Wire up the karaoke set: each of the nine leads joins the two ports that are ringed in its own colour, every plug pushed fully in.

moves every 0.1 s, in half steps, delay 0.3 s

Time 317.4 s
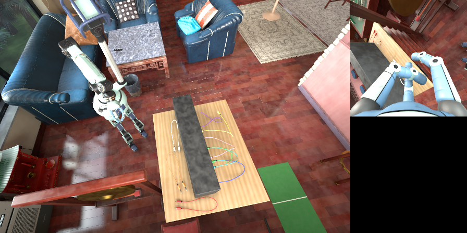C559 R379733387517580442478560577024t500528603i513508646m486508646e313646477

B548469528
B550468530
B550468530
B549469529
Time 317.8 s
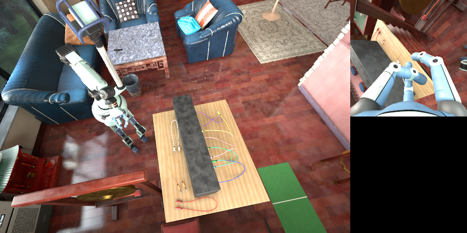C559 R390733371521580443473560575024t500528603i513508646m486508646e318646456

B546471527
B541474524
B534478520
B524484515
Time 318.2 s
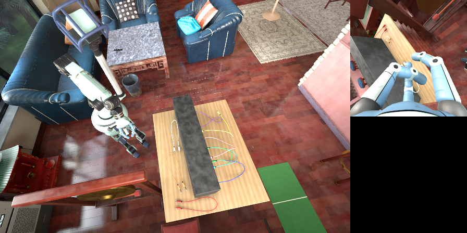C559 R405734352526580446466560572024t500528603i513508646m486508646e326646432

B515490510
hold
hold
hold
